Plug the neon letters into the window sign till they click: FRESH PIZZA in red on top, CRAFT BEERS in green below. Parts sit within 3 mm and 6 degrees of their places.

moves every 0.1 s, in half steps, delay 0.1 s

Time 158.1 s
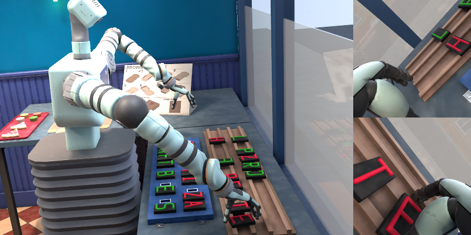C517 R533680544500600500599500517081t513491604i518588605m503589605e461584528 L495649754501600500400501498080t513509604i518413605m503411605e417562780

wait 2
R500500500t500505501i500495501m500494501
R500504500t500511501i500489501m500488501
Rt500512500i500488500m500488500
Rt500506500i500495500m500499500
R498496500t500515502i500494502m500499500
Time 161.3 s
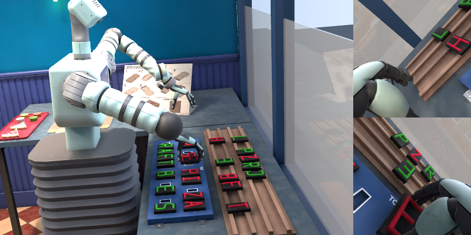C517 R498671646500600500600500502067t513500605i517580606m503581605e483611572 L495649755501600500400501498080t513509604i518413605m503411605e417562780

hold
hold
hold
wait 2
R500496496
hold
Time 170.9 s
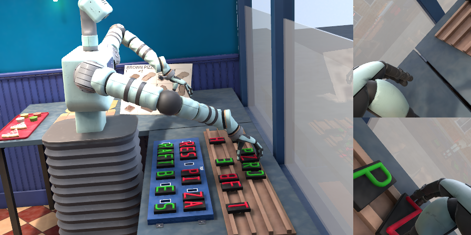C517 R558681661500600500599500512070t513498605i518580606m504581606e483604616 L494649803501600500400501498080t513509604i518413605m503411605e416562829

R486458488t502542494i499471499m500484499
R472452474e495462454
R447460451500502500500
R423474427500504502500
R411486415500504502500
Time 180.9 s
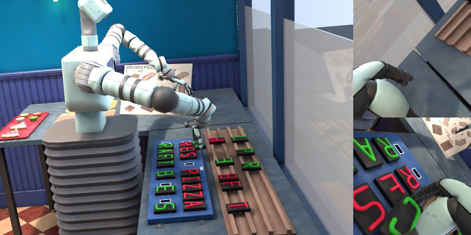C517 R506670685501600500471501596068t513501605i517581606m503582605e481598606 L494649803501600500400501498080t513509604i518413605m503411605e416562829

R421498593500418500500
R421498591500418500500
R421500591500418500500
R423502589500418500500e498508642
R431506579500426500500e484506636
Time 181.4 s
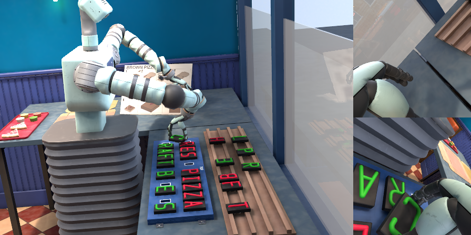C517 R487670708501600500415501553068t513501605i517581606m503582605e486604637 L494649803501600500400501498080t513509604i518413605m503411605e416562829

R441512565500440500500e472510616
R459510543500462500500
R478506522500480498500
R492502504500492498500
R498500498
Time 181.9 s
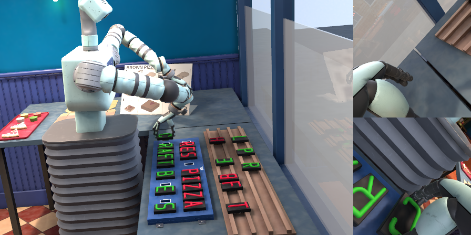C517 R472673726500600499400500499068t513501605i517581606m503582605e481606663 L494649803501600500400501498080t513509604i518413605m503411605e416562829

hold
hold
R504504498494500500500
R508508496488500502500
R506506494490500502500
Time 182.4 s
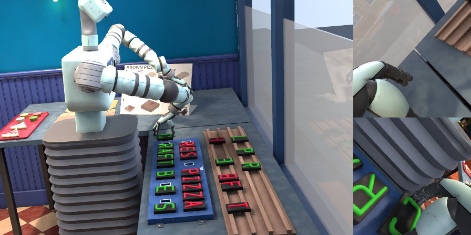C517 R473675726500600498400500499068t513501605i517581606m503582605e480606664 L494649803501600500400501498080t513509604i518413605m503411605e416562829

R504504496
R500506496
R498510496500500498500
R498512498
R498512498
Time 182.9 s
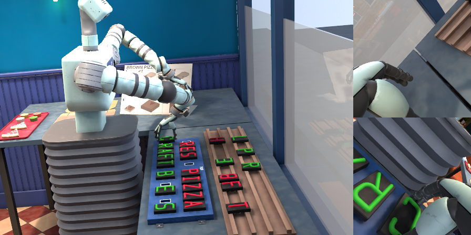C517 R474677726500600493400500498068t513501605i517581606m503582605e478607667 L494649803501600500400501498080t513509604i518413605m503411605e416562829

R498512498t501542493i499470500
R498514498
R500514498t503543492i499472500
hold
hold
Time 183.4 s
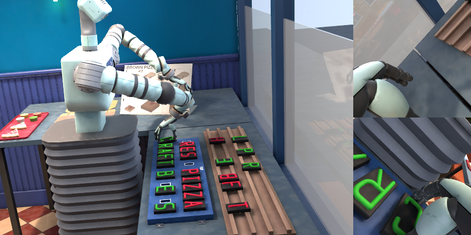C517 R474679726500600493400500499068t512501605i517581606m503581605e477608668 L494649803501600500400501498080t513509604i518413605m503411605e416563829

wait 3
R498506496
R498502496
R498502498
R498502498
R500498498
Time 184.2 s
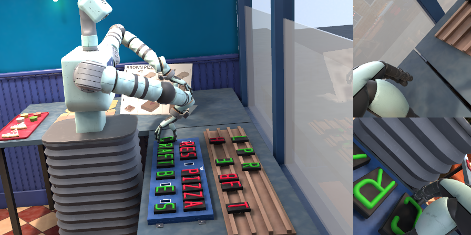C517 R474679726500600493400500499068t514501605i517581606m503581605e477608668 L494649803501600500400501498080t513509604i518413605m503411605e416563829

R500500496
R498498496
R494496494t501543492m501486499
R496498496
R496496496
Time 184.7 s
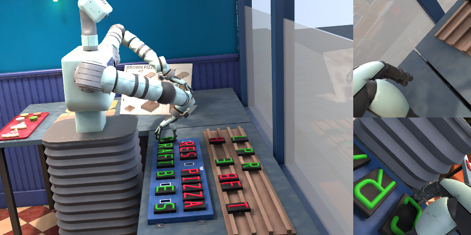C517 R474679726500600493400500498068t513501605i517581606m503581605e478608668 L494649803501600500400501498080t513509604i518413605m503411605e416562829

hold
R496498496
R496502498
R498504498
hold
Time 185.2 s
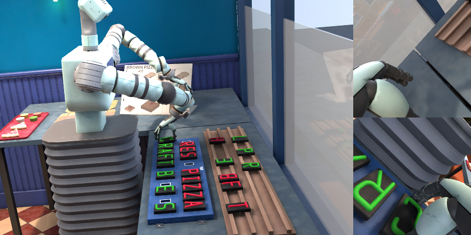C517 R473679726500600493400500499068t511501605i517581606m504582605e478608668 L494649803501600500400501498080t513509604i518413605m503411605e416562829

hold
R500500496
R500498498t504543492m500485499
hold
R498498500
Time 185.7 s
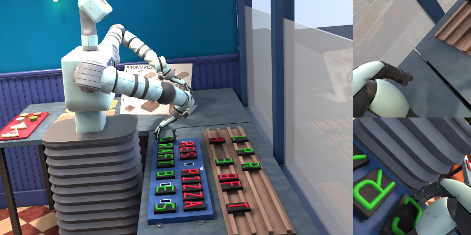C517 R474679726500600493400500499068t512501605i517581606m503582605e478608668 L494649803501600500400501498080t513509604i518413605m503411605e416563829

R500496502
R500498502
R496500500
R496502498
R496502498
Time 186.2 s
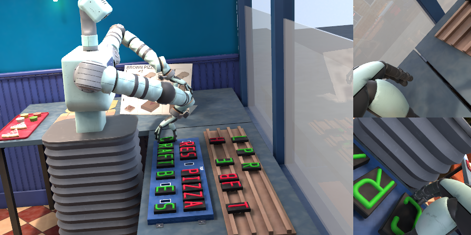C517 R474679726500600493400500498068t513501605i517581606m503581605e477608669 L494649803501600500400501498080t513509604i518413605m503411605e416562829

R496502500
R498500500
R500498500
hold
R500496500
R502496498
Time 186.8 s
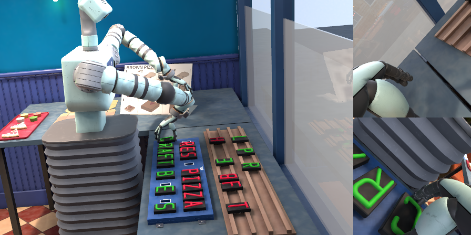C517 R474679726500600493400500498068t513501605i517581606m504581605e477608669 L494649803501600500400501498080t513509604i518413605m503411605e416562829

R504498496
R502500496
R498502498
hold
R496502498
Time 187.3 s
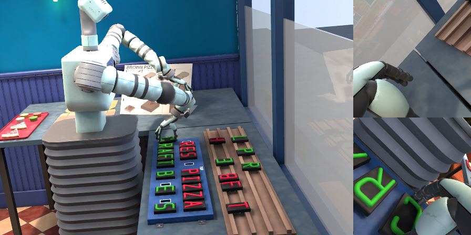C517 R475679726500600493400500499068t513501605i517581606m503581605e477608669 L494649803501600500400501498080t513509604i518413605m503411605e416562829

R496500496
R496498496
R498498496
R498496496
R496494494
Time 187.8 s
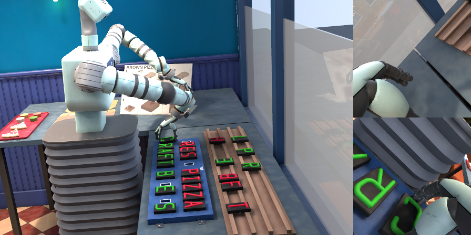C517 R474679726500600493400500498068t513501605i517581606m503581605e477608668 L494649803501600500400501498080t513509604i518413605m503411605e416562829

R496498494
hold
R498502496
R498504496
R500502496
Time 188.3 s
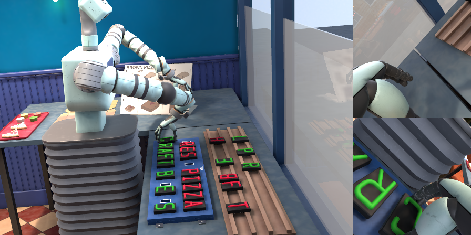C517 R474679726500600493400500499068t512501605i517581606m503581605e478609668 L494649803501600500400501498080t513509604i518413605m503411605e416562829

hold
R498498494
hold
hold
R496496496
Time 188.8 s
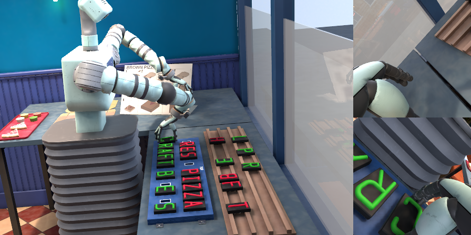C517 R474679725500600493400500499068t512501605i517581606m503581605e478609667 L494649803501600500400501498080t513509604i518413605m503411605e416563829

R494496494
R494500496
R496502498
hold
R500500496
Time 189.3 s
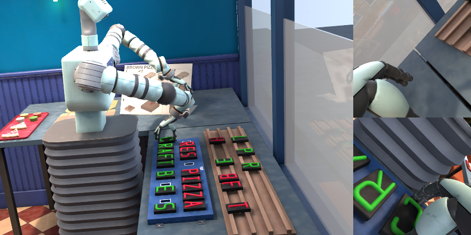C517 R474679725500600493400500499068t512501605i517581606m503581605e478609667 L494649803501600500400501498080t513509604i518413605m503411605e416562829

R500502494
hold
R500498496
R498498498
hold
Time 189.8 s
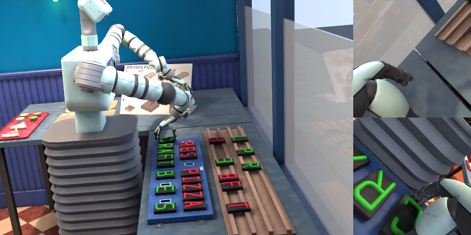C517 R474679725500600493400500499068t512501605i517581606m503581605e478609667 L494649803501600500400501498080t513509604i518413605m503411605e416563829

R496496498
R496496500
R496500500
R496502498
hold
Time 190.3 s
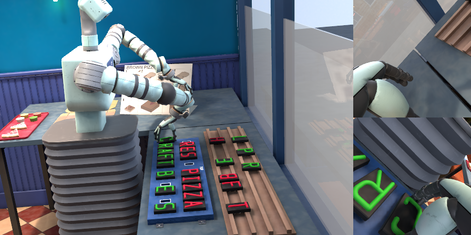C517 R473679726500600493400500499068t512501605i517581606m503581605e478609668 L494649803501600500400501498080t513509604i518413605m503411605e416562829

R498502498
hold
R498500498
R500498498
R500500498
R498502498
R498502498
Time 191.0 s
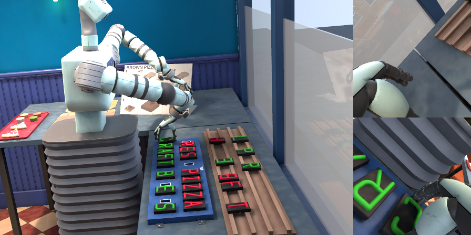C517 R473679726500600493400500498068t513501605i517581606m503581605e477609668 L494649803501600500400501498080t513509604i518413605m503411605e416562829

R498504498
hold
R498500502
R500500500
hold
R498502498
hold
